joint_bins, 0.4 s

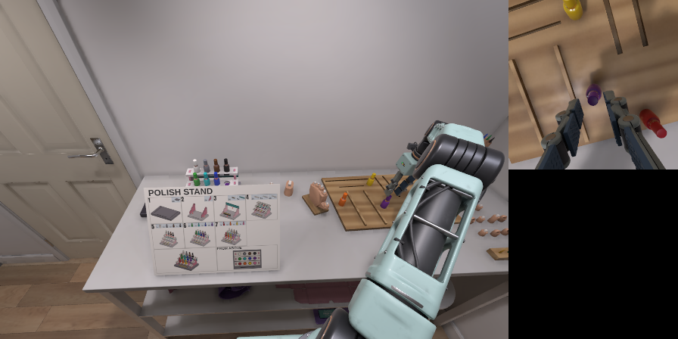R joints 44 61 3 49 2 66 -44, 555 -451 117, 11 1 -99, 1 -100 -1, 31. Torso joints 417. Base. Head -2 40. Camera 5 132 712, 76 -3 -65, -3 -100 0

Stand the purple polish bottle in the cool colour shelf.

128 134 128 130 128 120 127 57 128 128 128 128 128 128
